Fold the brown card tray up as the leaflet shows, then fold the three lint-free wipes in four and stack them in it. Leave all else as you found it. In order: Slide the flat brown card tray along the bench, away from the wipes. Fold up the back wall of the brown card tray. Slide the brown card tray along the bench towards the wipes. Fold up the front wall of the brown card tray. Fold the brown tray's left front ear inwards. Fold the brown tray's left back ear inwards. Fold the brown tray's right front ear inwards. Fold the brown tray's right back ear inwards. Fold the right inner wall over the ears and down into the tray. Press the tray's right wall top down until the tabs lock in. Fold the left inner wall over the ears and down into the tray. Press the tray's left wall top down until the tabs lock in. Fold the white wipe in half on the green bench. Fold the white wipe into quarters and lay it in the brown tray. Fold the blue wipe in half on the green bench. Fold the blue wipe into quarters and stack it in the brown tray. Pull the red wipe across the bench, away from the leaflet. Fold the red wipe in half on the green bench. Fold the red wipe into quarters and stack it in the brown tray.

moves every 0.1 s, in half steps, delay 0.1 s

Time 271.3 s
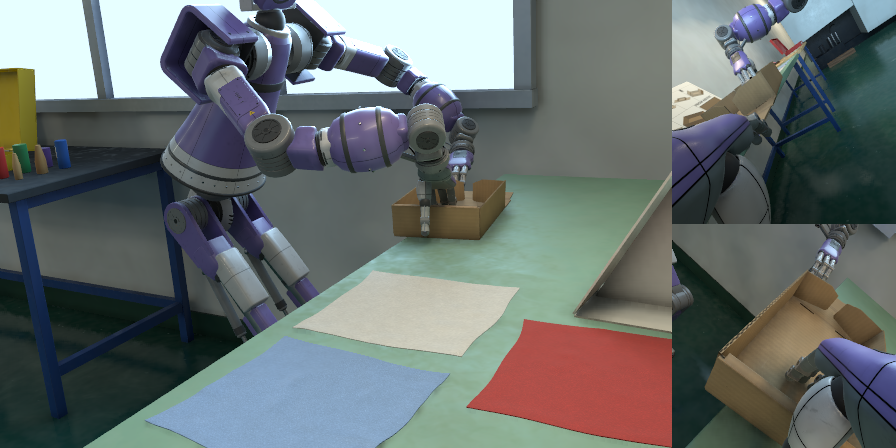C516 R539601598495599489536512593096t515488623i521606624m504614623r487607622e464555593 L568619713491594467525534591096t515536606i521370607m504370608r488369604e538534784

R503498503501506498500i500499500 L500514494500500500500
R503500503501506498500 L498508491
R504500501500506500500m500499501 L496504486
R505498504500506500500 L492504483
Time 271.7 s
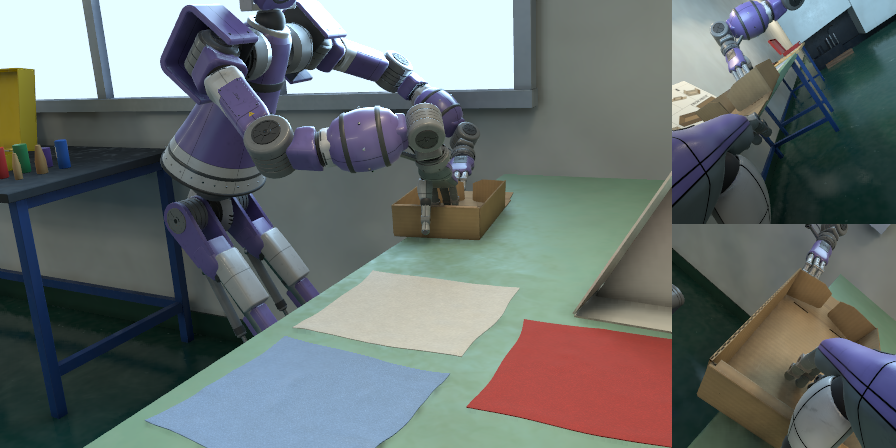C516 R539601599496599490540511591096t515488623i521606624m504607625r487607621e464555593 L568622712491594467525534590096t515536606i521370607m504370608r488369604e538538782

R505498504500506500500 L491502479e496512499
R505500504500506500500 L489502478e494514500
R505500504501504498500 L489502478
R503498503501504498500 L491500481
